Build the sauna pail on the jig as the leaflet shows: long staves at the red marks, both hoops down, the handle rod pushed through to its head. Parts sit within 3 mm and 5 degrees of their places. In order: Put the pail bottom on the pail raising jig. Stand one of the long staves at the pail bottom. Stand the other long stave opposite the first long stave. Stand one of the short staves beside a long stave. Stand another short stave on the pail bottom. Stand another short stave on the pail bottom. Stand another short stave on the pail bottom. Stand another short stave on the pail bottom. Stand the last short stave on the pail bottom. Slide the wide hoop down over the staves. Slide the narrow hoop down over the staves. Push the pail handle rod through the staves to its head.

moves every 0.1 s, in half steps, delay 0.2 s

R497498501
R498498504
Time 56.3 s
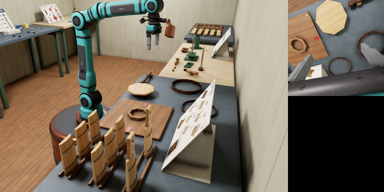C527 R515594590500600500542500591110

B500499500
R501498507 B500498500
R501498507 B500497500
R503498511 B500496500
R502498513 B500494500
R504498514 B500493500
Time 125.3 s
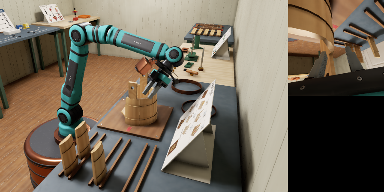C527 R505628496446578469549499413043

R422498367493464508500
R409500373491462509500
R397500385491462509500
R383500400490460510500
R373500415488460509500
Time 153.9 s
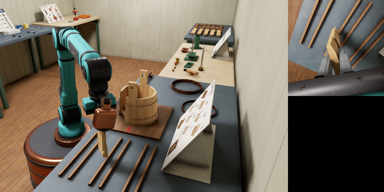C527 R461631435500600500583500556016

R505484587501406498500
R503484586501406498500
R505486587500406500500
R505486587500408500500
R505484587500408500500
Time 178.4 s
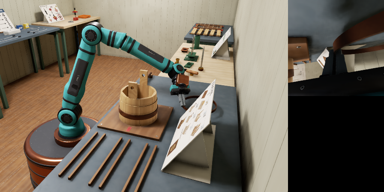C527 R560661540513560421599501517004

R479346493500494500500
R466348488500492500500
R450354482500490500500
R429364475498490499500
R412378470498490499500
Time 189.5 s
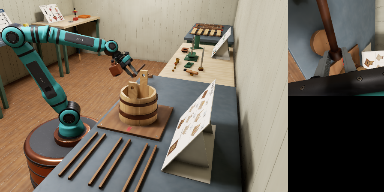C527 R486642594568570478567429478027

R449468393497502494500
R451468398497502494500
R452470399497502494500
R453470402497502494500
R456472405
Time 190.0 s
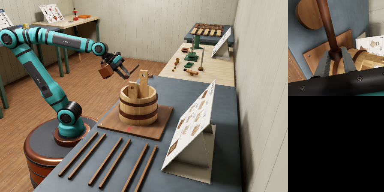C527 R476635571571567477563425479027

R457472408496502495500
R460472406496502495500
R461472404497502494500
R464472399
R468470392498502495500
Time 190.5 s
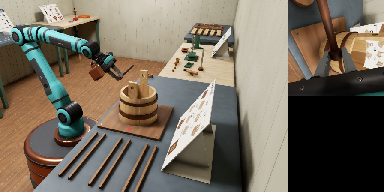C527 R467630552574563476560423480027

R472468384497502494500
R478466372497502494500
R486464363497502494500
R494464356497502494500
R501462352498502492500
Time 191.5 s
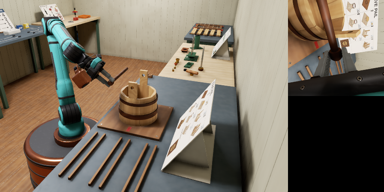C527 R463616500579556474553417482027

R508460356496502491500
R508460356
R508460356496500491500
R508460356496500491500
R507462358496500491500
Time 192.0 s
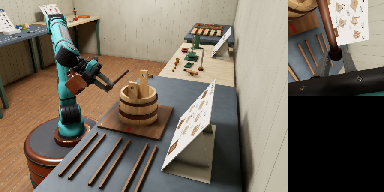C527 R466608471581551473549414484027

R506474360498502492500
R506492362498502492500
R506528396498502492500
R508562443
R510578494497500494500
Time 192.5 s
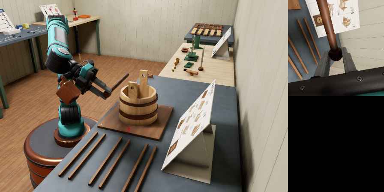C527 R468604442584547472544412485027

R511574526
R511560538
R511542538
R507524529
R504512518
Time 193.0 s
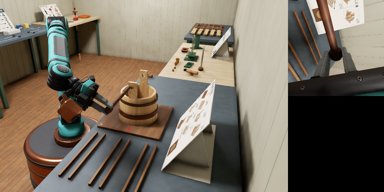C527 R470618441586543471541410486027

hold
hold
hold
hold
hold
hold
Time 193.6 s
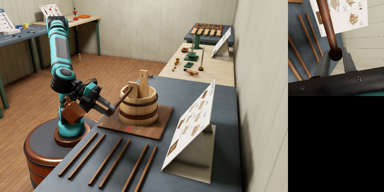C527 R471620443585544472541410486027

R501494503
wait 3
R504496509
R508496518
R511496526
R511496531
R510496535500498500500
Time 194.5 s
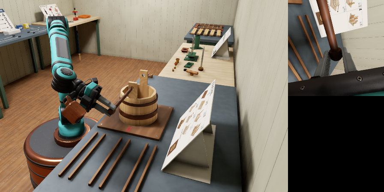C527 R472620445585544472541410486027

R512496541
R515498547
R518496555
R518496562
R519496565
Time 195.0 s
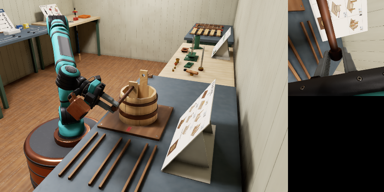C527 R475620452586544472542410487027

R519498565
R522498564
R520496563
R520496563
R517496557
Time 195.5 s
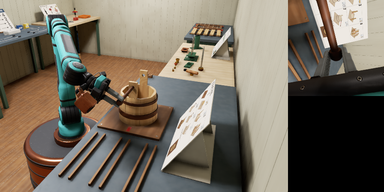C527 R479620465586544472541410487027

R515496547
R510498533
hold
hold
R498496504
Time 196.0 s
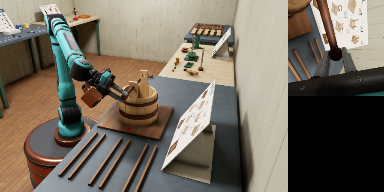C527 R482620474586544472542410487027

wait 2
R500496512
R503496520
R509496534
R512496545
R515498552
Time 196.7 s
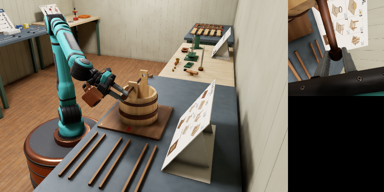C527 R482620476586544472542410487027

R516498554
R515498552
R514496546
R512496541
R511498538
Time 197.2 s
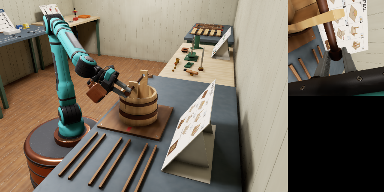C527 R485620486586544472542410487027

R509496537
R509496537
R508496532
R507498529
hold
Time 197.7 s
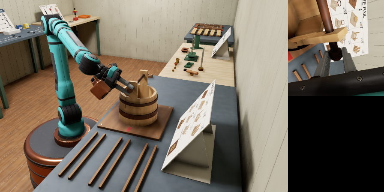C527 R488620493585544472542410487027

hold
R500496504
hold
hold
R498498504500500500515
hold
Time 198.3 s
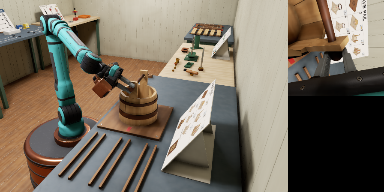C527 R488620496586544472542410487027

hold
R499498502
R497496501
R489492503
R478488506
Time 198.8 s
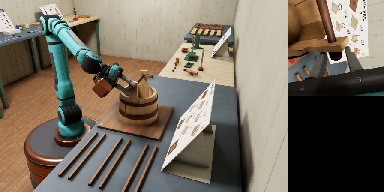C527 R488620496585544472542410487042

R457476513
R440468518494498503534
R440466518479486514500
R453470515460474524500
R474478511440458536500
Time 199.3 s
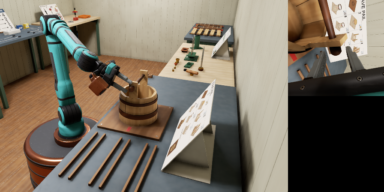C527 R482616498585544472543410489067

R489484508424448543500
R497486505415438547500
R500488504411434550500
R502490505414430549500
R502490505418428546500
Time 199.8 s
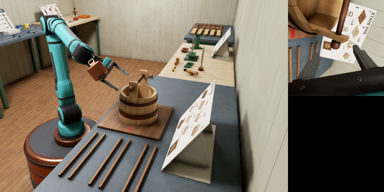C527 R477613499581554476558432544076

R502490505427432542500
R500490504438440535500
R499490502454456525500
R499494502469468515500
R499496502484482509500
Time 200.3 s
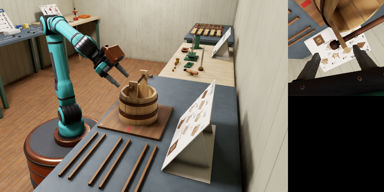C527 R478611500574565481537485592076

hold
hold
hold
hold
hold
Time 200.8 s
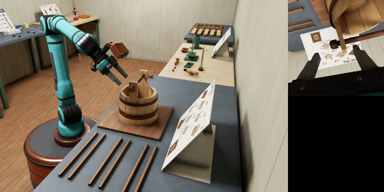C527 R478611500572567482528496596076

hold
R497498501
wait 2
R506506501
R516514500
R530526498
R539534496
R538534498
R530526498498500499482
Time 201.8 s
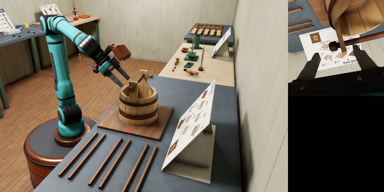C527 R482614500572567482528496596076

R519516499
R506506497500500500475
hold
R497498496
hold
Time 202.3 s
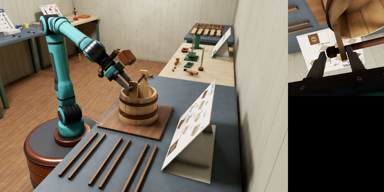C527 R486618499572567481528497596047

hold
hold
R497498501500500500493
hold
hold
hold
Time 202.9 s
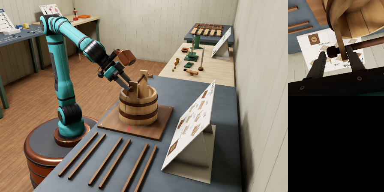C527 R486618499572567482528496596040

R497498501498500499495
hold
hold
hold
R499498502500500500521
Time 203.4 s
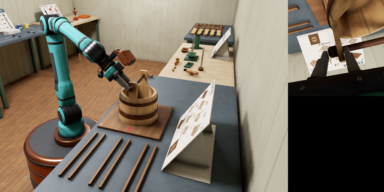C527 R486618499572567481528497596035

hold
hold
hold
R497496501
R492490502
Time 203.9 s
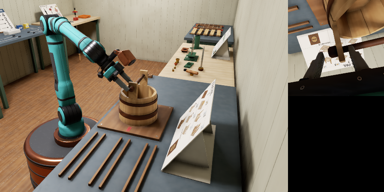C527 R486618499572567481528497596056

R482482504
R464466508
R446450512
R433426509
R426410506
R430406499
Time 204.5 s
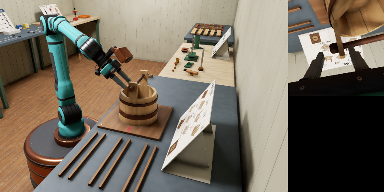C527 R480613499572567481528497596056

R438414496
R455432496
R470452497
R483472498
R491486500
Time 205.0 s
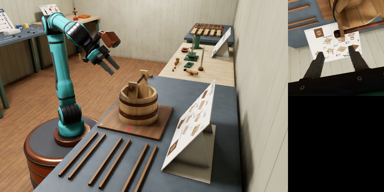C527 R468596499572567481528497596056

hold
hold
hold
hold
hold
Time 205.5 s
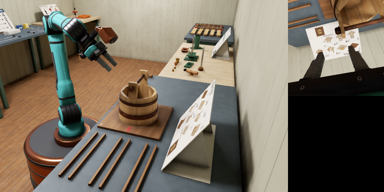C527 R466594498572567481528497596056

hold
hold
hold
hold
hold
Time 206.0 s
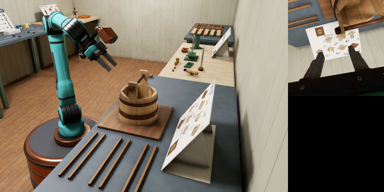C527 R466594498572567481528497596056

done
